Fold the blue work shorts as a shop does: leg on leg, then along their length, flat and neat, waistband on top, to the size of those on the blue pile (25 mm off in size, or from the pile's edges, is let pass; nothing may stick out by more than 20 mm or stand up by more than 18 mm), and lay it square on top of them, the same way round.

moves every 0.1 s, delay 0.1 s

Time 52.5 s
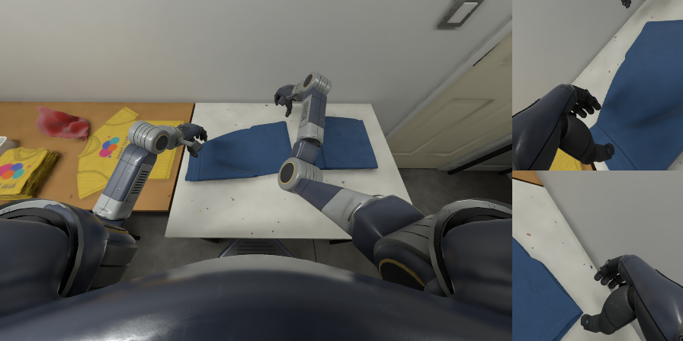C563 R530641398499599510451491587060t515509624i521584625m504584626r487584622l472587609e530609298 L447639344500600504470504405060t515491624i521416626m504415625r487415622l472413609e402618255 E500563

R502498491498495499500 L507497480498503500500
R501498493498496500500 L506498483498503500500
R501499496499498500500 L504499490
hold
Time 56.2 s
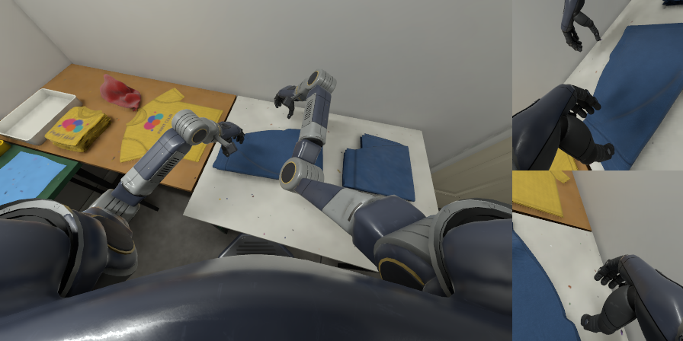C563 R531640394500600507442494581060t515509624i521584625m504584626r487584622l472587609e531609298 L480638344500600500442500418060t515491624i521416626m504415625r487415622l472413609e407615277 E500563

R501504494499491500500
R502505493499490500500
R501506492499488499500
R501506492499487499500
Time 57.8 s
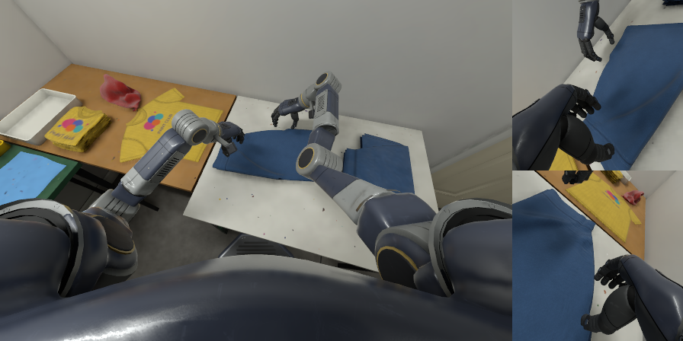C563 R532651382500600500403500523060t515509624i521584625m504584626r487584622l472587609e542604306 L480638344500600500442500418060t515491624i521416626m504415625r487415622l472413609e407615277 E500563

hold
R500499499500500500500
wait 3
R499499499
hold
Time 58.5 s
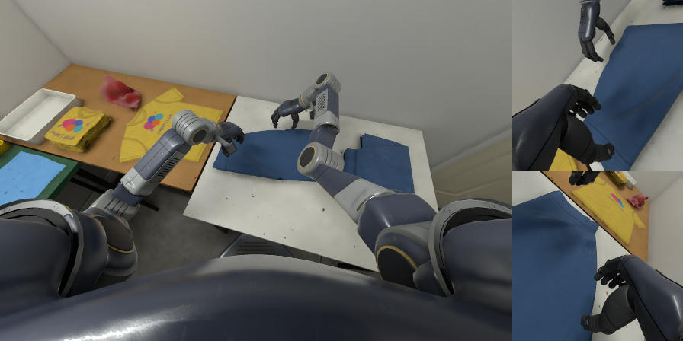C563 R532652382500600500402500520060t515509624i521584625m504584626r487584622l472587609e543604306 L480638344500600500442500418060t515491624i521416626m504415625r487415622l472413609e407615277 E500563

hold
hold
L505499498500502500500
L510499497500505500500
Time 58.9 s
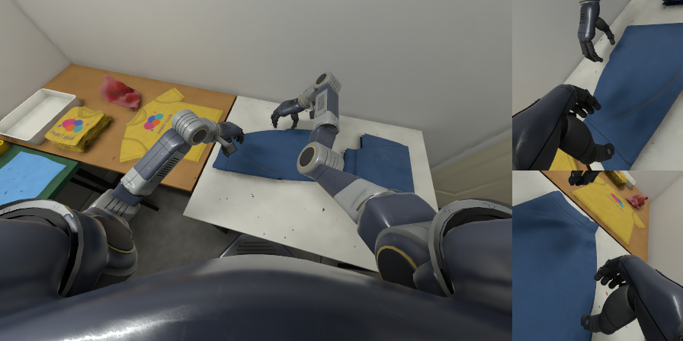C563 R532652382500600500402500520060t515509624i521584625m504584626r487584622l472587609e543603306 L480638344500600500442500419060t515491624i521416626m504415625r487415622l472413609e407615277 E500563

R500500499 L514500496500507500500
L515500495500507500500
L517500495500508500500
L518501495500509500500
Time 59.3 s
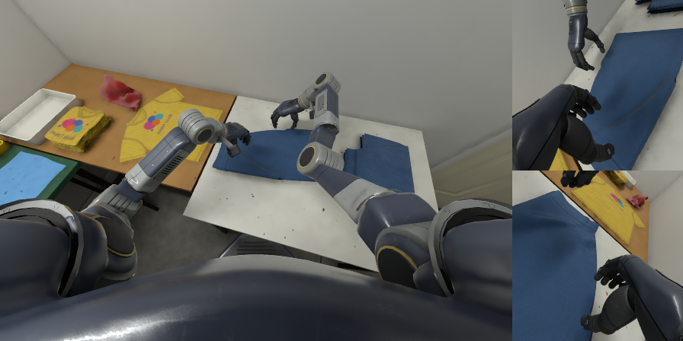C563 R532652382500600500402500520060t515509624i521584625m504584626r487584622l472587609e543603306 L486638342500600500434500425060t515491624i521416626m504415625r487415622l472413609e408614280 E500563

R500500499 L519502494501510500500
R500501499 L520502494500511500500
R500501499 L521502494500512500500
R500501499 L521503494500513500500
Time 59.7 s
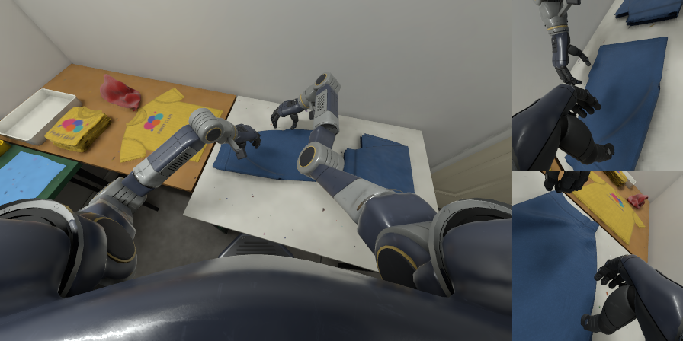C563 R532652382500600500402500520060t515509624i521584625m504584626r487584622l472587609e543603306 L494639340499600500423500437060t515491624i521416626m504415625r487415622l472413609e411613285 E500563

R500501499 L521504494500513499500e506494513
R500502499500499500500 L521505494500513499500e506493513
R500502499 L520506493500514500500
R500502499 L519507493500515500500
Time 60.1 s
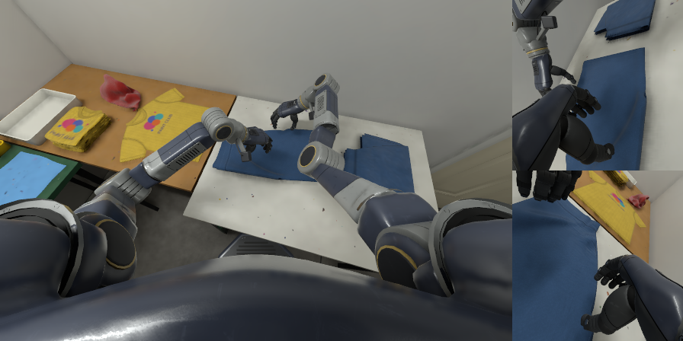C563 R532653382500600500402500519060t515509624i521584625m504584626r487584622l472587609e543603306 L503641338500600500411500454060t515491624i521416626m504415625r487415622l472413609e414610290 E500563

R500503499 L519508494500515500500
R500503499 L518508495500514500500
R500503499 L516508495500514499500
R500504499 L515509495500514499500
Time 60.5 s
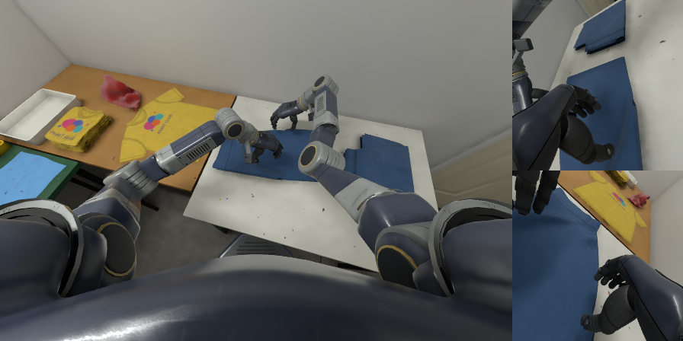C563 R532655382500600500402500519060t515509624i521584625m504584626r487584622l472587609e543603307 L511645336500600500403500475060t515491624i521416626m504415625r487415622l472413609e418608295 E500563

R500504499 L513510495501514500500
R501504499 L512509496501514500500
R501504499 L511509496500513500500
R500504499 L509510497500512500500
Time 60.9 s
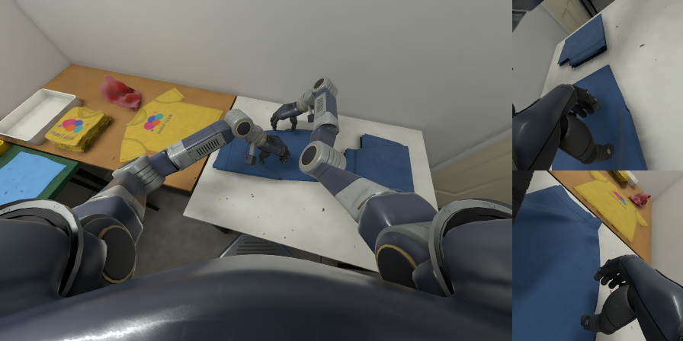C563 R532657383500600500402500519060t515509624i521584625m504584626r487584622l472587609e544603307 L517649334500600500400500496060t515491624i521416626m504415625r487415622l472413609e423607299 E500563

R499504499 L507511497500510500500
R499505499 L506512497500507500500
R500506499 L506514497500506500500
R500506499 L505516497500505500500e507501502
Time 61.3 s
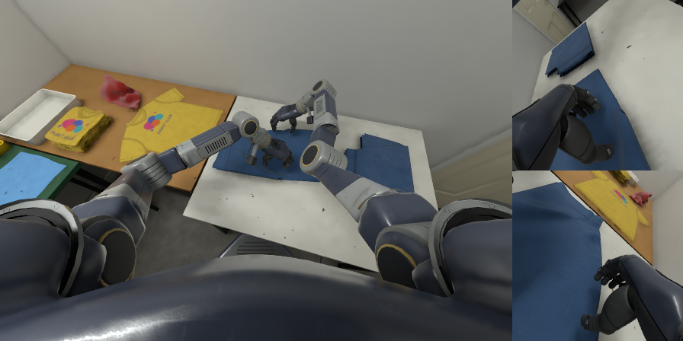C563 R532660383500600500402500519060t515509624i521584625m504584626r487584622l472587609e545603307 L520655333500600500401500510060t515491624i521416626m504415625r487415622l472413609e427607301 E500563

R500506499 L504515497500504499500e505501501
R500506499 L502514498500504500500
R500505499 L502512498500503500500
R500504498 L502510498500503500500
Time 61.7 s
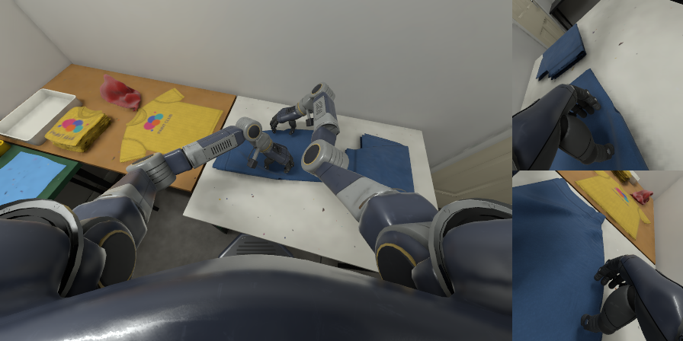C563 R532663383500600500402500519060t515509624i521584625m504584626r487584622l472587609e546603307 L522661333500600500401500517060t515491624i521416626m504415625r487415622l472413609e430608301 E500563

R500502498
L500501499
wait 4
L499499499
hold
hold
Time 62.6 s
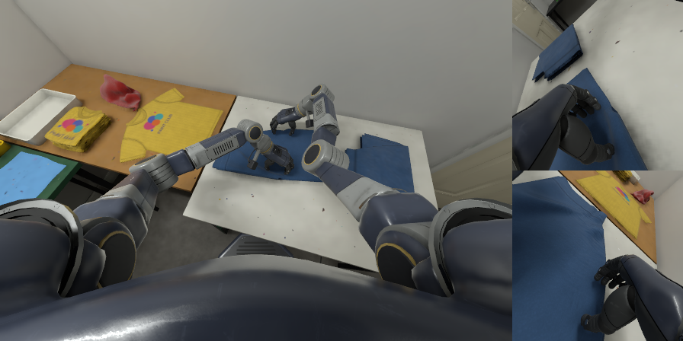C563 R532664383500600500402500519060t515509624i521584625m504584626r487584622l472587609e546603307 L522664332500600500402500519060t515491624i521416626m504415625r487415622l472413609e431608301 E500563

hold
R500501499500500499500 L499501499
R500503498 L499503499
R499504498 L499505499
R499504498 L500506498
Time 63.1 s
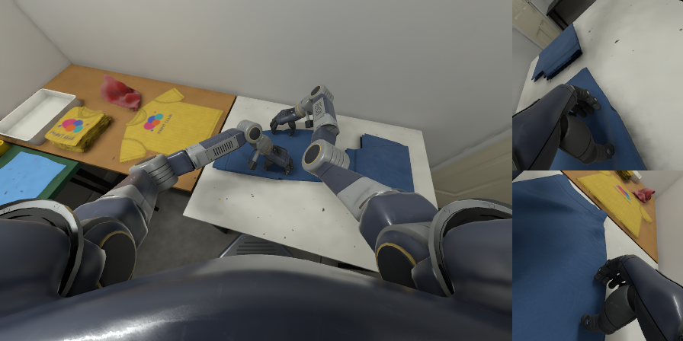C563 R532665383501600500402501519060t515509624i521584625m504584626r487584622l472587609e546603307 L522665333500600500402500519060t515491624i521416626m504415625r487415622l472413609e431609301 E500563

R500504498 L500505498
R500503498 L500504498
hold
hold
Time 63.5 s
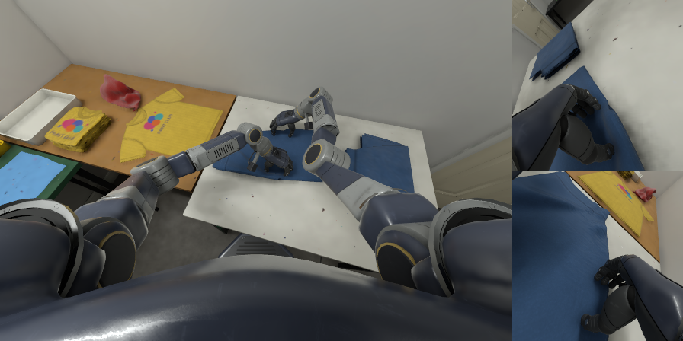C563 R532667383501600500402501519060t515509624i521584625m504584626r487584622l472587609e546603307 L522667332500600500402500519060t515491624i521416626m504415625r487415622l472413609e432610300 E500563

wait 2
L499500499
R500501498 L499501499
R500502498 L500501499
R500502498 L500501499
R500501499m500501500 L500501499
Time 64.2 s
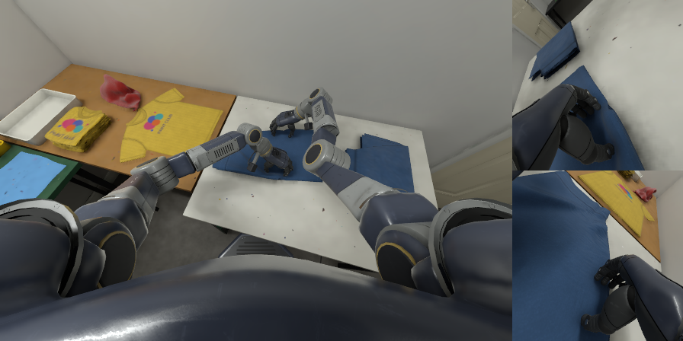C563 R532667383501600500402501519060t515509624i521584625m504584626r487584622l472587609e547603307 L522667332500600500402500519060t515491624i521416626m504415625r487415622l472413609e432610300 E500563

R500501498i500501500 L500502499
R500502498
hold
R500502498m500501500 L499502500
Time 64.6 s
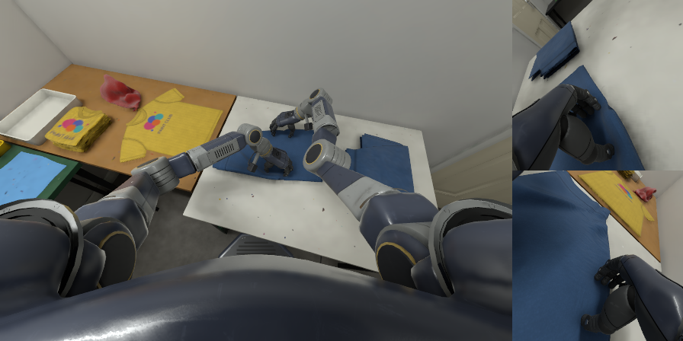C563 R532668383500600500402500519060t515509624i521584625m504584625r487584622l472587609e547602308 L522668332500600500402500519060t515491624i521416626m504416625r487415622l472413609e432610300 E500563

R500503498t500501500
hold
L500502499501500500500t499500500
hold
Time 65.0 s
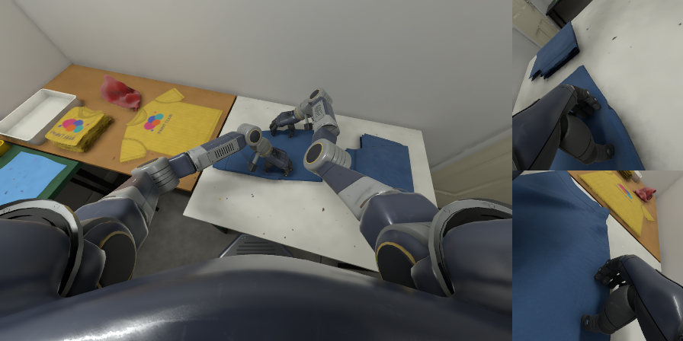C563 R532668383500600500402500519060t515509624i521584625m504584625r487584622l472587609e547602308 L522668333500600500402500519060t515491624i521416626m504415625r487415622l472413609e432610300 E500563

L499502499500500500500
Li501499499
Rt500504500i500496500m500496500r500496500l500496500 Lt500495500i500503499m500504500r500504500l500505500
Rt500505500i500495500m500495500r500495500l500495500 Lt500494500i500505500m500505500r500505500l500506500
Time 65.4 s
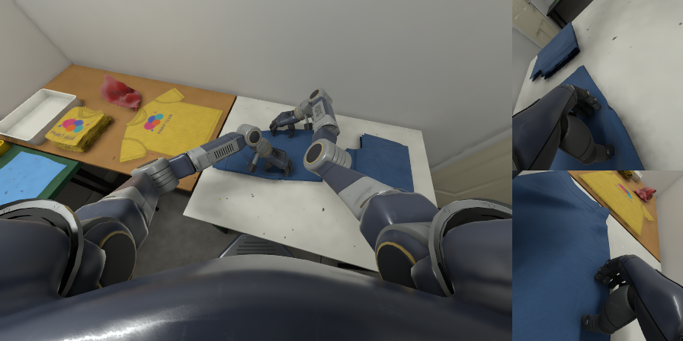C563 R532668383500600500402500519060t515509624i521584625m504584625r487584622l472587609e547602308 L522668333501600500402501519060t515491624i521416625m504416625r487415622l472413609e432611300 E500563

Ri500495500r500495500l500496500 Li500506500r500505500l500505500
Rt500505500i500495500m500495500r500495500l500496500 Lt500495500i500505500m500505500r500505500l500505500
Ri500495500r500495500l500495500 L500503499t500495500i500505500m500505500r500505500l500505500
Rt500505500i500495500m500496500r500495500 Lr500505500l500505500
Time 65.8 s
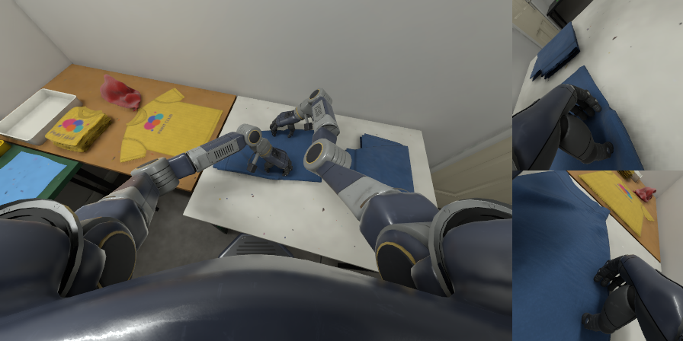C563 R532668383500600500402500519053t515512624i521580625m504580625r487578622l472581609e547602308 L522668333501600500402501518052t515488624i521421625m504420625r487421622l472420609e432610300 E500563

R500503498t500505500i500495500m500496500r500494500l500495500 Lt500495500i500504500m500504500r500505500l500505500
Ri500495500m500496500r500494500l500495500 L499502499i500504500m500504500r500505500l500505500
Rt500505500i500495500m500496500r500494500l500495500 Lt501495500i500504500m500504500r500506500l500505500
Rt500505500i500495500m500496501r500494500l500495500 Lt501495500i500504500m500504500r500506500l500505500
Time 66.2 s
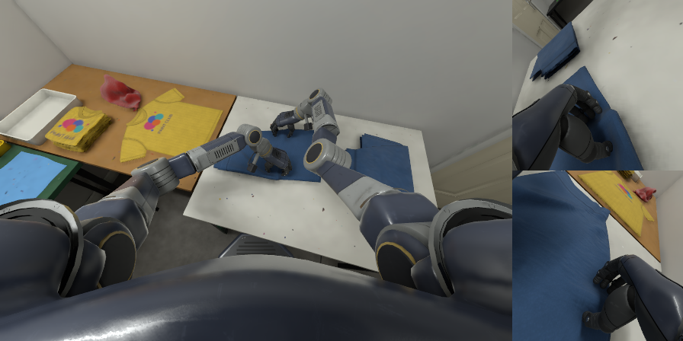C563 R532668383500600500402500519047t515514625i521576625m504575625r487571622l472575609e547602308 L522668333501600500402501518046t514486624i521425625m504425625r488428622l472427609e432610300 E500563

Rt500506500i500495500m500496501r500494500l500495500 Lt501494500i500504500m500504500r500506500l500505500
Rt500506500i500495500m500495500r500494500l500495500 L500503499i500504500m500504500r500506500l500505500
R501502498t500507500i500495500m500495500r500494500l501495500 Lt500494500i500504500m500504500r500506500l500505500
Rt500507500i500494500m500495500r500494500l501494500 Lt500494500i500504500m500504500r500506500l500505500
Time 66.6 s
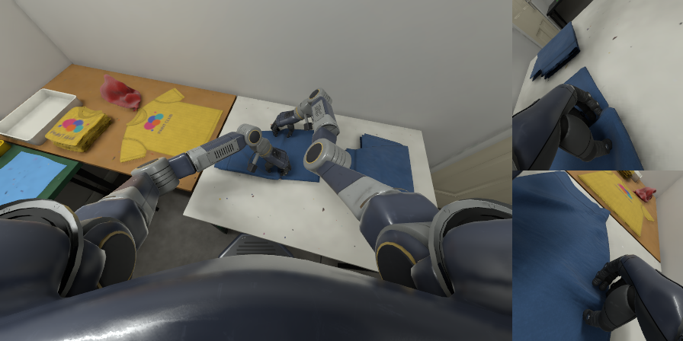C563 R532668383500600500402500519039t515517625i521571626m504571625r487563622l472568609e547602308 L522668333501600500402501518039t515483625i521429625m504429625r487435622l472433609e432610300 E500563

R500503498t500507500i500494500m500495500r500494500l500494500 L499503499t500493500i500504500m500504500r500506500l500505500
Rt500508500i500494500m500495500r500494499l500495500 L499502499t501493499i500504500m500504500r500506499l500505500
Rt500508500i500493500m500495500r500494499l500495500 Lt501492499i500504500m500504500r500506499l500505500
Rt500509499i500493499m500495500r500494500l500494500 Li500504500m500504500r500506500l500505500
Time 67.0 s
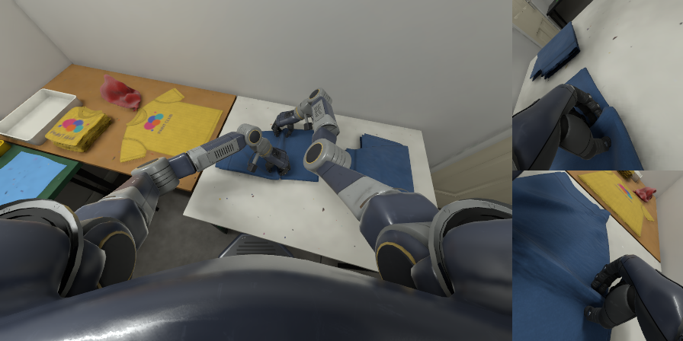C563 R532668383500600500402500519028t515523625i521566626m504565625r487556622l472561609e547602308 L522668333501600500402500518030t514479625i521433625m504434625r487442622l472440609e432610300 E500563

Rt500510499i500492499m500495500r500495500l500494500 Lt500494500i500505500m500504500r500505500l501505500
Rt500505499i500493500m500494500r500495500l500494500 L499503499t500494500i500505500m500504500r500506500l501505500
R500503498t500503499i500494500m500494500l500494500 Lt500494500i500505500m500504500r500507499l500505500
R500503498500499500500i500492499m500494499l500495500 L499503499t501492500i500506500m500504501l500505500
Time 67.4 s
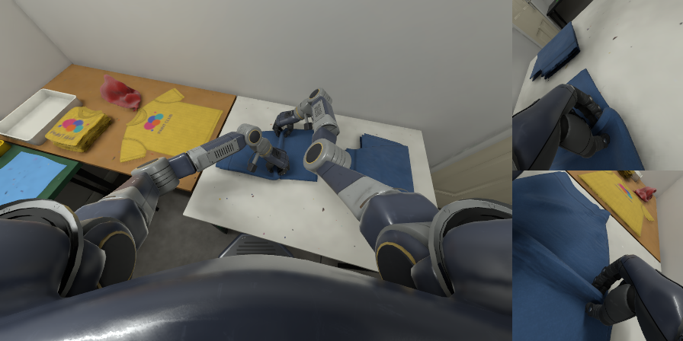C563 R532668383501600500402501519017t515527625i521560626m504559626r487550622l472554610e547602308 L522668333501600500402501519021t514474625i521438626m504439625r487448622l473446609e432610300 E500563

Ri500491499m500493499 Lt501492500i500506500m500504501
Rm500494499 Lt501497499i500507499m500505500
Ri499497498m500494499 Li500508499m500506499
Ri499499499m500493499 L499503499i500508499m500506499
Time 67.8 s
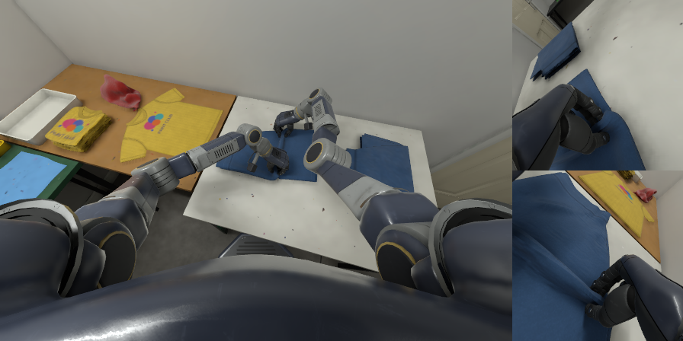C563 R532668383500600500402500518014t515525625i522554627m504554626r487548622l472549610e547602308 L522668333501600500402501519015t514472625i521442626m504443626r487452622l472451609e432610300 E500563

Rt501517496i499490496m500495497 Li500503499m500505500
Rt502530491i499484494m501493496 Lm500505500
Rt504539485i498480491m501491494 Lm500506500
Rm501492496 Lt501490498i500506498m500502498
